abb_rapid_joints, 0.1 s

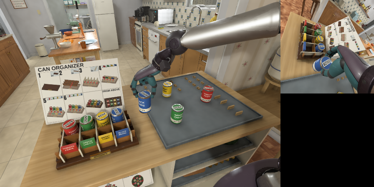R joints 37 32 75 101 -21 37 -19, 486 238 195, 0 0 -100, 52 85 0, 47, tips 15 15 124, 24 77 125, 6 78 125, -10 43 56, -22 42 51. Torso joints 673. Base. Camera 32 382 528, 79 -22 -57, -30 -95 -5
MoveAbsJ [36.7,32.0,75.5,101.0,-20.9,37.1,-18.6], vmax, fine, tool0;
g_MoveTo 47.2;
Set_thumb [15.2,15.1,124.3];
Set_index [24.0,77.0,125.4];
Set_middle [6.3,77.5,125.4];
Set_ring [-9.9,42.6,55.8];
Set_little [-21.9,41.8,50.7];
Set_torso [673.0];
Set_base [0.0,0.0,0.0];

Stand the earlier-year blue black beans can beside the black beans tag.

MoveAbsJ [22.0,33.1,70.4,97.0,-23.4,37.2,-14.7], vmax, fine, tool0;
g_MoveTo 32.6;
Set_thumb [16.2,30.1,122.3];
Set_index [22.7,68.8,124.5];
Set_middle [6.3,70.2,123.2];
Set_ring [-10.0,42.8,55.6];
Set_little [-21.6,41.8,50.7];
Set_base [-0.1,0.1,0.0];
